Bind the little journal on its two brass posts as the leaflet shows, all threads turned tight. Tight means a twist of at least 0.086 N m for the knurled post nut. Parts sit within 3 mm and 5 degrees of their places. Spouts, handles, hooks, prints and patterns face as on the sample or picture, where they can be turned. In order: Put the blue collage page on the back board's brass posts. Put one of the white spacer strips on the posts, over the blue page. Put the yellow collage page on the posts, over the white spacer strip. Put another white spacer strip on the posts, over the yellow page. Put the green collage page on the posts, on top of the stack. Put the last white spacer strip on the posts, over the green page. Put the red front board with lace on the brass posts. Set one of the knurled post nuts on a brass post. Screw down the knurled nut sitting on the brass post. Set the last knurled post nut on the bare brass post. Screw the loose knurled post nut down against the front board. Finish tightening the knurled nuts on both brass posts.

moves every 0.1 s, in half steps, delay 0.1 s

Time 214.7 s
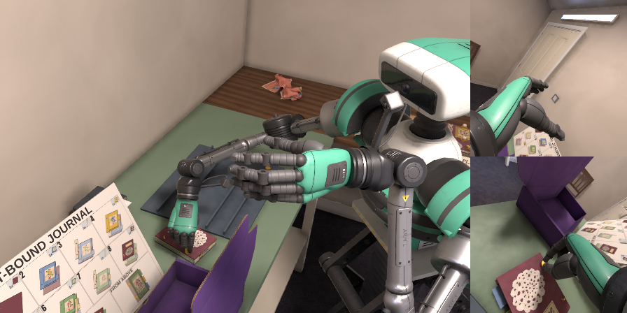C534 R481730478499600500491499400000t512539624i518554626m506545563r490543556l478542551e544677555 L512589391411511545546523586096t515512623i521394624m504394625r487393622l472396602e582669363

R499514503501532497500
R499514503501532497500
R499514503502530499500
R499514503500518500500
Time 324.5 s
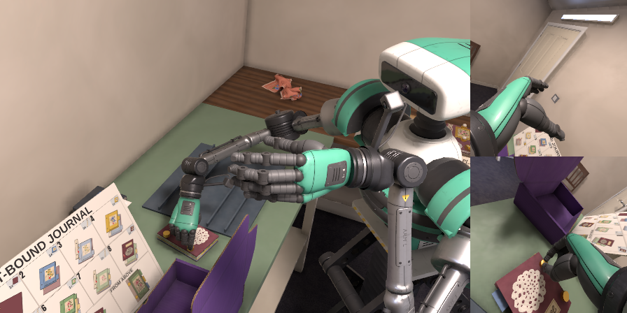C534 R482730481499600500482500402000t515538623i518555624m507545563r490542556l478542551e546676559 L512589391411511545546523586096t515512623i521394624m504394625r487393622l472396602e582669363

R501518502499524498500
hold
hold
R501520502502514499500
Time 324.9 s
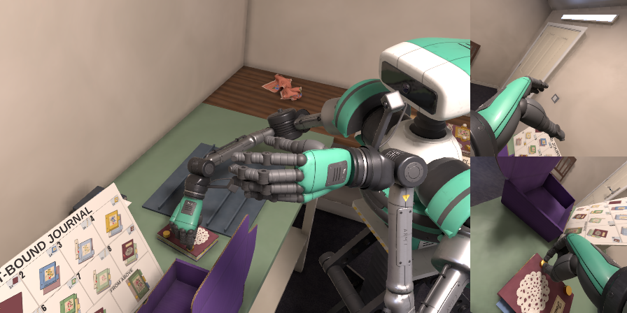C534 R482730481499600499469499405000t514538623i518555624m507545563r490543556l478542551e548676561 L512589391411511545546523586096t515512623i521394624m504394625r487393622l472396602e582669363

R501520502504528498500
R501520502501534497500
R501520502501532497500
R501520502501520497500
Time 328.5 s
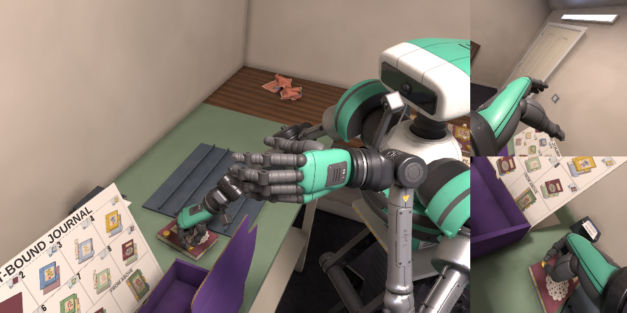C534 R481730481498600499400498491000t510538622i518555624m507545563r490542556l478542551e554687555 L512589391411511545546523586096t515512623i521394624m504394625r487393622l472396602e582669363

R503508505501488497500t505490503i498510502m500500506r500499505
R502504504501492497500t504488502i497511502m500500506
R503500501501494497500t503489502i497508501m500499503r500500502l500500502
R502494499i499501500m500500502
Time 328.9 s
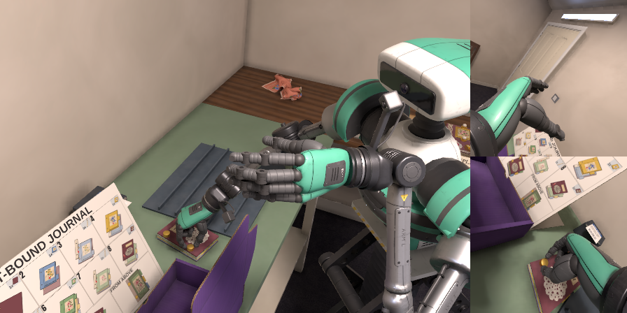C534 R482731482500600500402500482011t516529624i515566626m507544573r490540563l479539557e554685557 L511589391411511545546523586096t515512623i521394624m504394625r487393622l472396602e582669363

Rt499500500i500498500r500500502l500500502
Rt499503500r500500502
hold
hold
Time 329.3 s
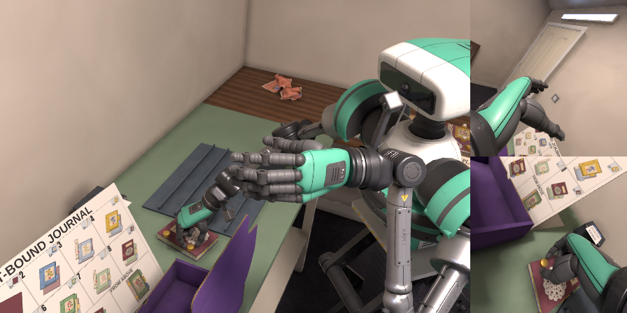C534 R482730481501600500402501481013t516527625i515566626m507544574r490540565l478539559e554685558 L511589391411511545546523586096t515512623i521394624m504394625r487393622l472396602e582669363

R496494502
R492490506500498500500
R479486516500490500500
R464486526500480500500
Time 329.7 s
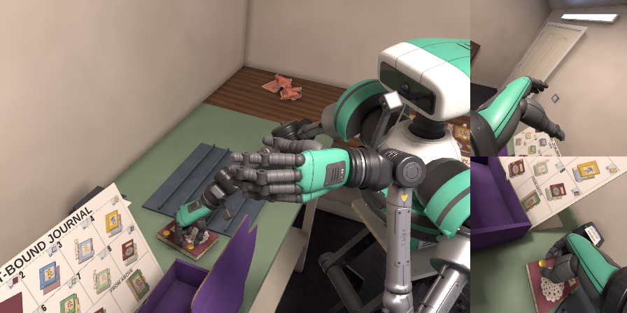C534 R481729482501600500402501479011t516528625i515565626m507544574r490540566l478539559e553684558 L511589391411511545546523586096t515512623i521394624m504394625r487393622l472396602e582669363

R445490537498466501500
R436496542498456501500
R438500541498460501500
R449504536498468501500
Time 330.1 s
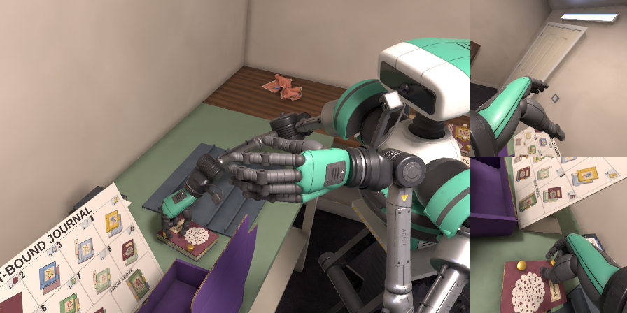C534 R470727490501600500410501456011t516528625i515565626m507544574r490540566l478539559e551679561 L511589391411511545546523586096t515512623i521394624m504394625r487393622l472396602e582669363

R467508524499482503500
R481508512
hold
R498502501500500500500
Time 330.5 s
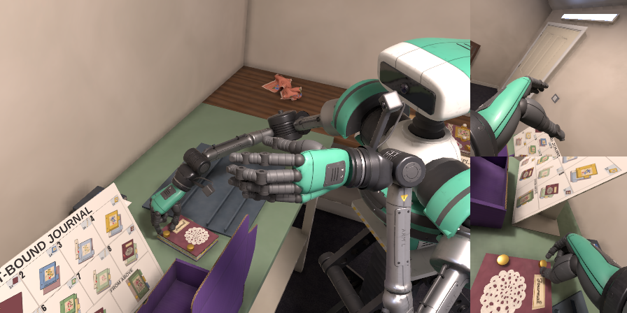C534 R463729494500600500416500446011t516528625i515565626m507544574r490540566l478539559e549677561 L511589391411511545546523586096t515512623i521394624m504394625r487393622l472396602e582669363

hold
hold
R504502498t499503500i500496500
Rt500503499i501496499
R504504498t500510497i501490497m500500499r500500499l501500499
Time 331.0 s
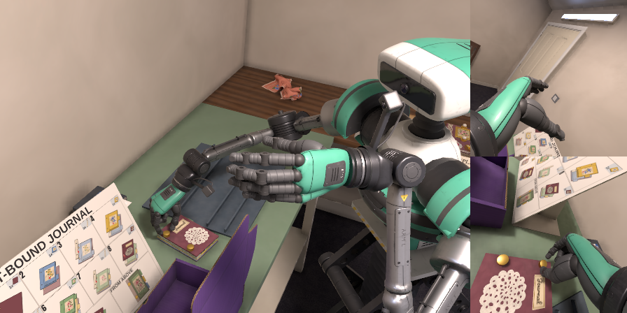C534 R463729494500600500416500446010t515529625i515564626m507544574r490540566l478539559e549677561 L511589391411511545546523586096t515512623i521394624m504394625r487393622l472396602e582669363

R502506499t500502500i500499500m500500501r500500501l501500500
R502506499t500506499i501494499m500500499r500500499
R500506500t501511497i502489497m500500497r500500497l500500498
R500506500t502517494i503482493r500500497
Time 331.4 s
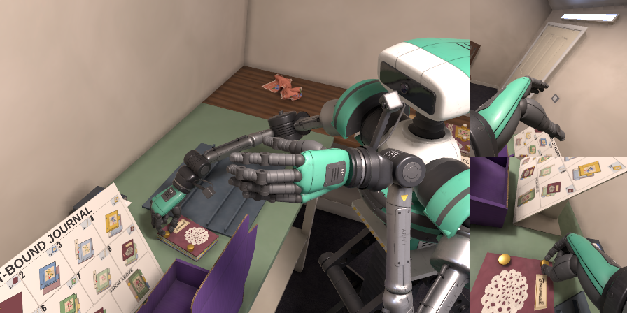C534 R464730494500600500416500446000t515536624i516557624m507544573r490540565l479539559e549677561 L511589391411511545546523586096t515512623i521394624m504394625r487393622l472396602e582669363

R501506502i502485494m500500497r500500497l501500497
R501508502t501511496i502488495m500500497r500500497l501501498
Rt501508497i502491497m500500497l501501498
Rt500505498i501494498m500500497r500500497l500500498
Rt500503499i500497499m500500497l500500498
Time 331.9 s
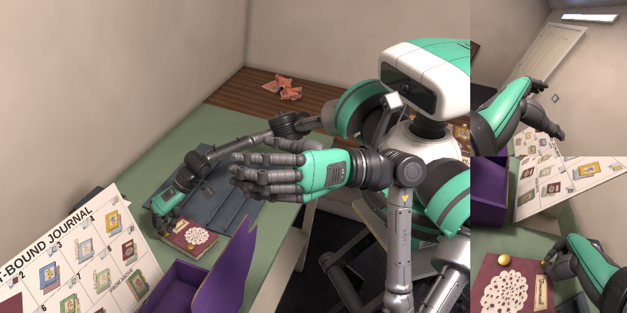C534 R463730494499600500416499446000t516538623i517556624m507544568r490540560l479540555e549677560 L511589391411511545546523586096t515512623i521394624m504394625r487393622l472396602e582669363

Rm500500497r500501497l500500498
R501510502t501509497i502491496
R501512502t502514495i503485494m500501498l500501499
R501514502t502515495r500501499l500501499
R503516501501502497500m500501498r500501499l500501499
R503518501501512497500t501515494r500501499l500501499
R503520501499524498500r500501499
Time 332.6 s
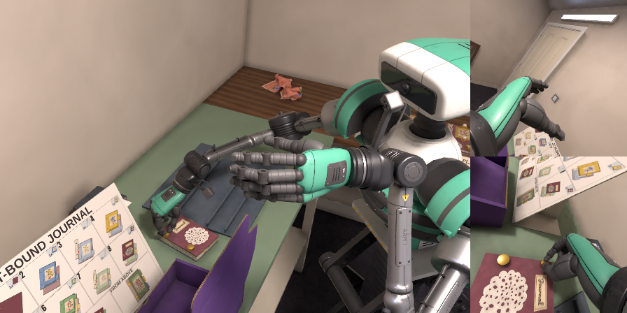C534 R463730494499600500415499447000t516538623i517555624m507545564r490542557l478541552e549678560 L512589391411511545546523586096t515512623i521394624m504394625r487393622l472396602e582669363

R504520503499530498500
R502520504501530497500
R502520504501520497500
hold
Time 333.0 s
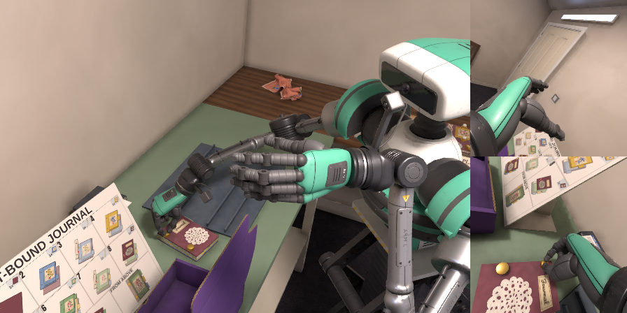C534 R463730493499600499407498463000t514538623i518555624m507545563r490542556l478542551e550679559 L512589391411511545546523586096t515512623i521394624m504394625r487393622l472396602e582669363

hold
R502520504503514496500e498504496
R503522505503526496500
R503522505501532497500
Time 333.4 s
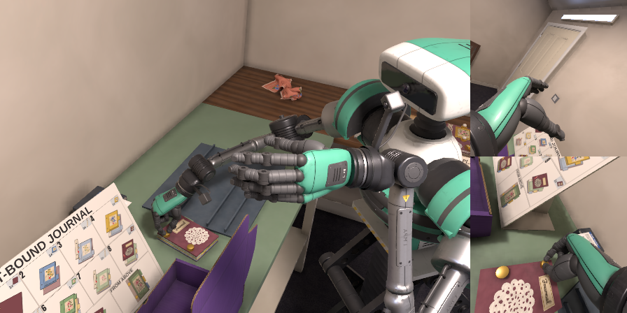C534 R463730493499600499405498469000t513538623i518555624m507545563r490542556l478542551e550680559 L512589391411511544546523586096t515512623i521394624m504394625r487393622l472396602e582669363

R503522505501530497500
R503522505503520496500
hold
hold
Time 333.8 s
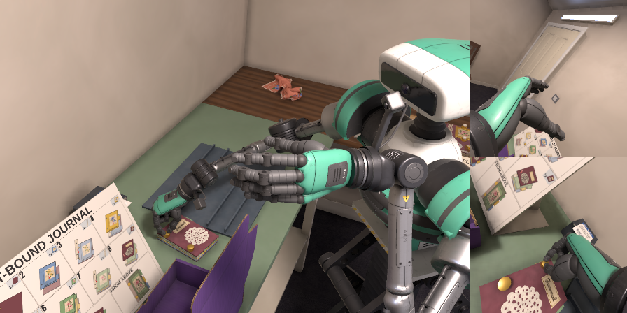C534 R463730493498600499401498487000t511538622i518555624m507545563r490542556l478542551e550682557 L512589391411511545546523586096t515512623i521394624m504394625r487393622l472396602e582669363

R504522507501514497500
R504522507501526497500
R504522507503534496500
R504522507502532495500
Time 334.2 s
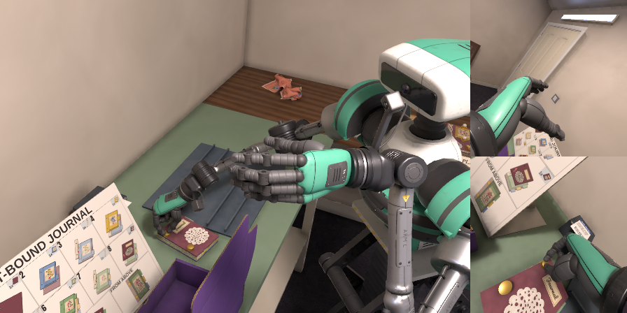C534 R463730493498600499400498496000t511538622i518555624m507545563r490542556l478542551e550683555 L512589391411511545546523586096t515512623i521394624m504394625r487393622l472396602e582669363

R504522507500522496500
hold
R505522509503502496500
hold
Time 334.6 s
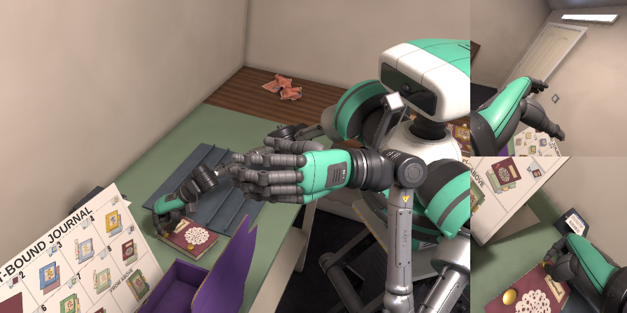C534 R463730493498600499401498510000t510539622i518555624m507545563r490542556l478542551e549685552 L512589391411511545546523586096t515512623i521394624m504394625r487393622l472396602e582669363

hold
R504522507503492496500t507513496
R505520509503484496500t506504499i499495497m500499502r500500501l501499501
R505516509501482497500t505485502i498515501m499498507r500497503l501499503
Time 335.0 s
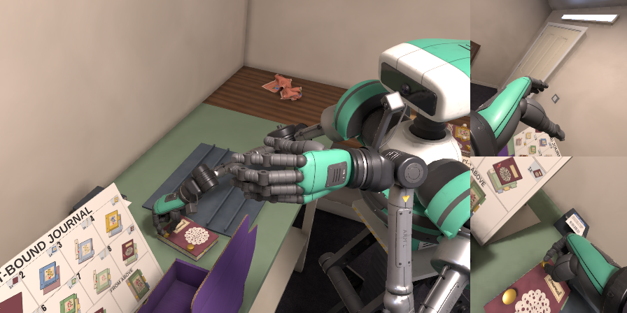C534 R463730493498600499400498508000t510538622i518555624m507545563r490542556l478542551e549685552 L512589391411511545546523586096t515512623i521394624m504394625r487393622l472396602e582669363

R502512508501484497500t505472502i497527501m499500508r500499505l500498504
R502506508501488497500t504469502i497530501m499501507r500499505l501498507
R499496503499490498500t501478500i498521500m500500506r500500503
R500486500500494500500t500492500i499507500r500500502l500499504
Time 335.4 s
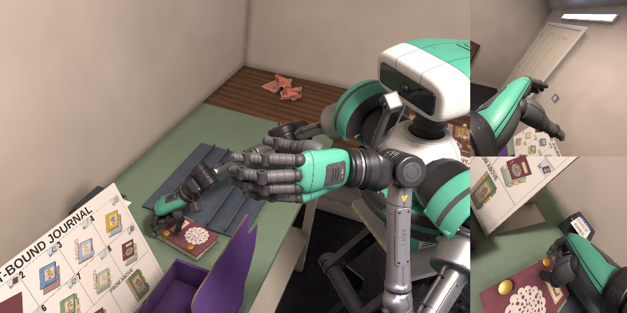C534 R463732494500600500400500496030t515516624i516579625m506544571r490541561l479540556e550683555 L511589391411511545546523586096t515512623i521394624m504394625r487393622l472396602e582669363

R502484499t500499500i500500501r500500502
R502482499i500498500
R501480502r500500502
R505468504r500500502
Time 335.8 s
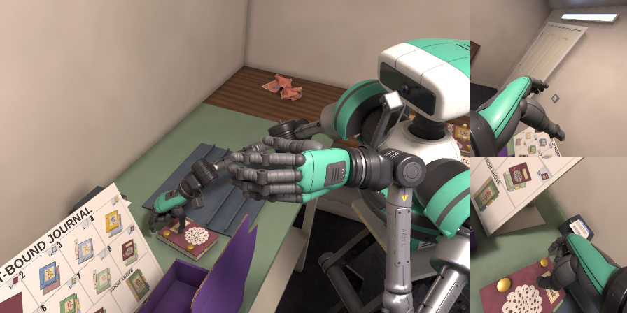C534 R464729494499600500400499494041t515508624i515585626m506544575r490541564l478539560e550682556 L511589391411511545546523586096t515512623i521394624m504394625r487393622l472396602e582669363

R513456507499498503500
R526450516498492510500
R541450526498484517500e536462569
R558456538495478525500
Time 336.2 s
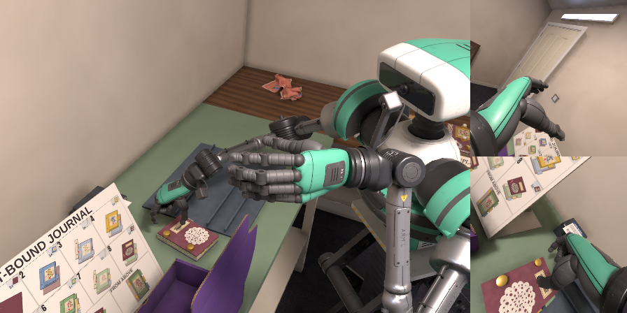C534 R466721496496600499400496491040t515509624i515585625m506544575r490541566l478539560e551680561 L511589391411511545546523586096t515512623i521394624m504394625r487393622l472396602e582669363

R569458546493474531500
R573464545494472532500
R566464540494472532500
R551474525496476522500
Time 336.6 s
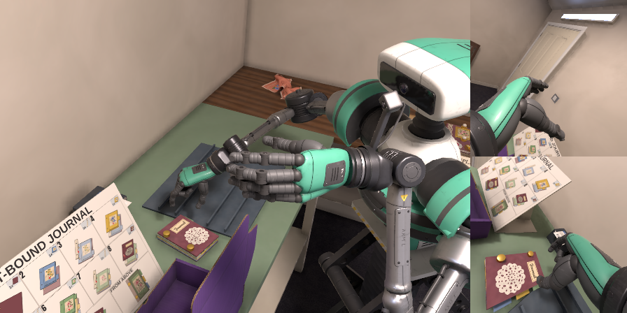C534 R476713503479598494405478477040t515509624i515585625m506544575r490541566l478539560e565663581 L511589391411511545546523586096t515512623i521394624m504394625r487393622l472396602e582669363

R535486511497482513500
R517494507
R506498503498498501500
R501500502
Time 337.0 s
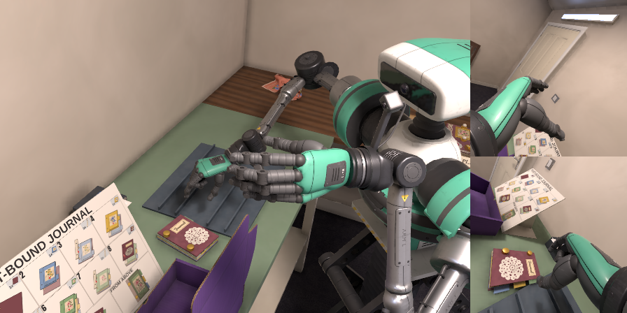C534 R486708508466593488414464465040t515509624i515585625m506544575r490541566l478539560e568638587 L511589391411511545546523586096t515512623i521394624m504394625r487393622l472396602e582669363

hold
hold
hold
hold
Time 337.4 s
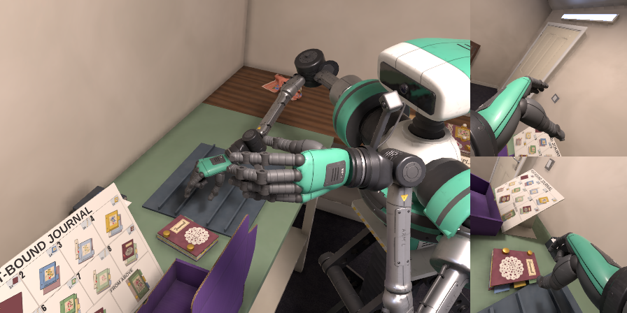C534 R486708508466593487414464465040t515509624i515585625m506544575r490541566l478539560e568637587 L511589391411511545546523586096t515512623i521394624m504394625r487393622l472396602e582669363

hold
hold
hold
hold
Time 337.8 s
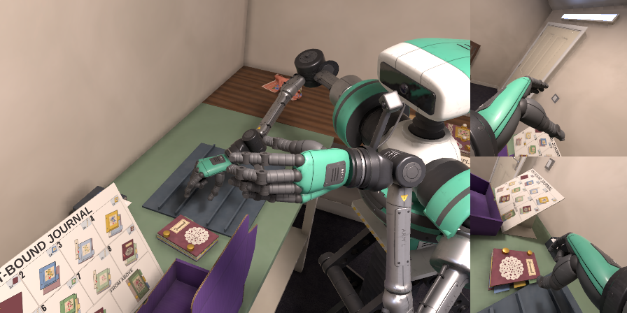C534 R486708508466593487414464465040t515509624i515585625m506544575r490541566l478539560e568637587 L511589391411511545546523586096t515512623i521394624m504394625r487393622l472396602e582669363

hold
hold
hold
hold
